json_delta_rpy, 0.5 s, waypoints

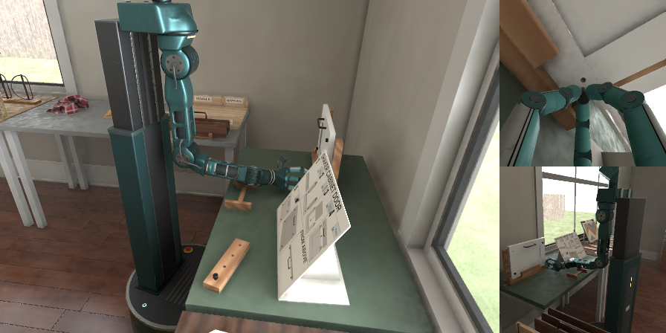R 539 163 66, 97 23 0, 20 -84 50, 10, tips 0 -11 152, 11 7 152, -13 7 152. Base. Camera 688 -969 712, -30 83 -47, 94 35 2

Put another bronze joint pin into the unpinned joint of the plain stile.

{"arm": {"position": {"x": 9.7, "y": 7.7, "z": 3.2}, "grip": 0.00, "thumb": {"thumb_x": 0.0, "thumb_y": 8.2, "thumb_z": -4.1}, "index": {"index_x": -9.2, "index_y": -3.1, "index_z": -4.2}, "middle": {"middle_x": 12.2, "middle_y": -3.1, "middle_z": -5.0}}, "base": {"forward": 0.2, "left": 0.0, "turn_left": 0.0}}
